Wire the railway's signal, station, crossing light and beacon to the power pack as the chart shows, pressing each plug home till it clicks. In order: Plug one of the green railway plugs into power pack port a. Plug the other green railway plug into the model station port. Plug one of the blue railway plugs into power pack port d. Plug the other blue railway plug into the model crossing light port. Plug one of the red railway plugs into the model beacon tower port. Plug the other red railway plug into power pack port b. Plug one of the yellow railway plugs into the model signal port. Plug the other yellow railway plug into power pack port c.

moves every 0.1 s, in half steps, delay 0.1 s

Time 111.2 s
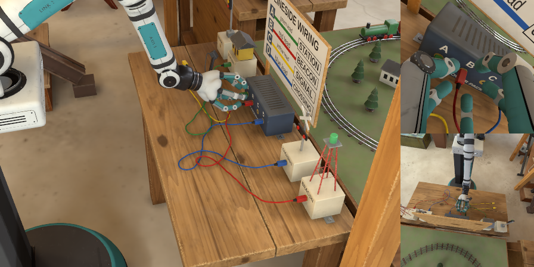C541 R532729566587547518509520402044t500471646i528491646m517524647r481525646l471491647e440607535

R445468556463470527500
R442474567464462529500
R443480575468458528500
R446484576473456527500
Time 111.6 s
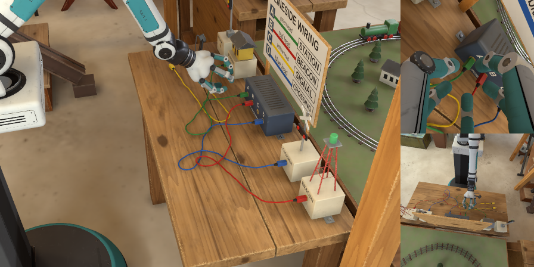C541 R519725580569568523534497406044t500470647i529491646m518524647r482524647l471490647e430595536

R452488569481458523500
R460492557486462520500
R465494553488464517500
R460498565488458519500
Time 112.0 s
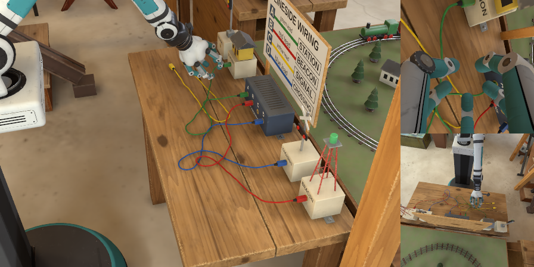C541 R509724594550581531561493421044t500470647i529491646m518524647r482524647l471490647e426593538

R452498577490450521500
R451500581494444520500
R452502583499440521500
R453506581503440520500
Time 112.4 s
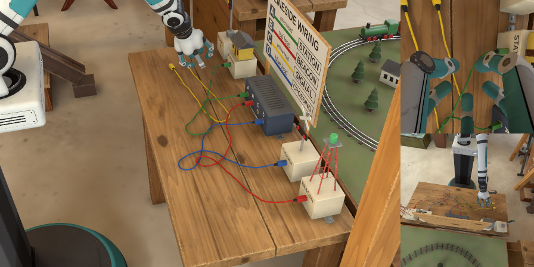C541 R497725612522589541588500452044t500470647i529491646m518524647r482524647l471490647e427597542

R456510578508440519500
R459516571512440516500
R464520566516442515500
R470522554519450512500
